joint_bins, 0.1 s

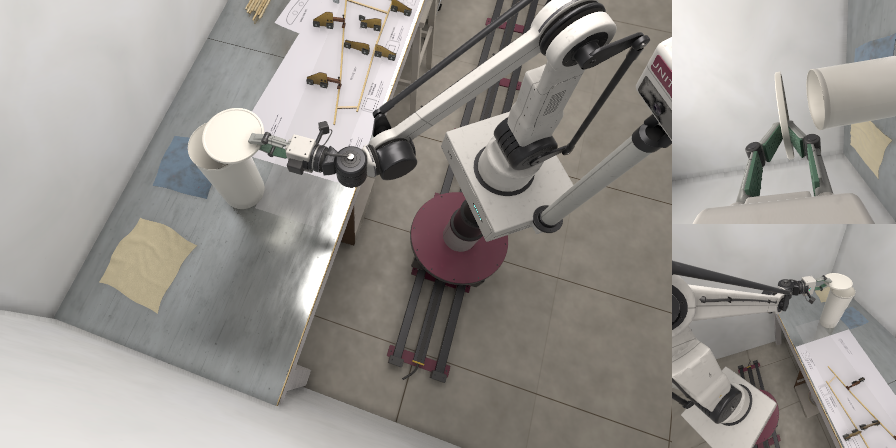R joints -1 11 127 -86 39 -3, 745 -143 1238, 79 -61 -4, -3 3 -100, 3. Torso joints 414. Base. Camera 681 432 2121, -6 -33 -94, -95 31 -5

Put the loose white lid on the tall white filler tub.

131 132 125 139 126 119 0 128 128 128 128
